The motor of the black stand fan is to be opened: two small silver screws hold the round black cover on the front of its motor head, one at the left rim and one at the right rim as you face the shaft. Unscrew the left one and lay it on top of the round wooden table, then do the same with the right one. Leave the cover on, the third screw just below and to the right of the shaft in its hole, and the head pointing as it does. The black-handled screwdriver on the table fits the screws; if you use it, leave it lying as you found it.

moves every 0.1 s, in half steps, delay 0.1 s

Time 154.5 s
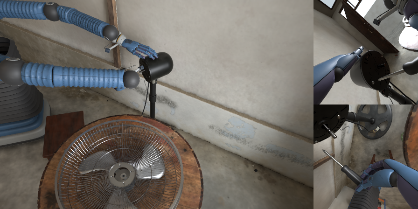C546 R452697489439506579501600494022t516524645i523561642m506561642r490545633e361649431 L488696517547588487420548535020t562380584i526350621m505341628r486350623e342663601

L495526509501494508500i499506506r498511508
L496528510502494510500i499506506m498509508
L499532513502494510500i500508507m498509507
L500532515503492512500
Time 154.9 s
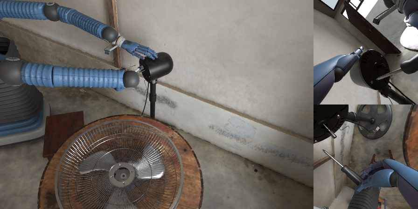C546 R452697488439506579501600494022t516524645i523561642m506561642r490545633e361649431 L488697517549586487420550534022t562380584i526347619m505339626r485348622e342664603

L501530517m498512509
L501532519504490516500i499511509m497512509
R498496501 L499532520505488517500
L501532523m496513510
